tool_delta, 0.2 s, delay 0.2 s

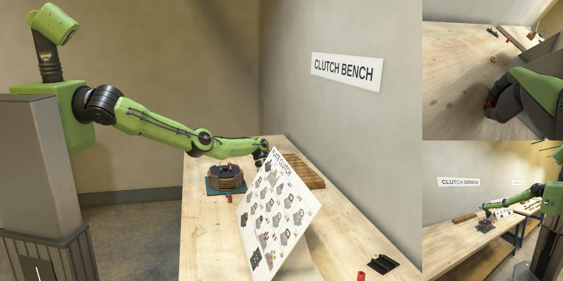R 220 625 1087, 0 100 1, 30 1 -96, 10, tips 14 33 124, 25 57 126, 7 59 125, -10 41 60. Base. Camera 646, -2 32 95, 100 5 0

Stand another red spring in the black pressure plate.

R503494477500499503490t502510497i498494498m500496498r500501498
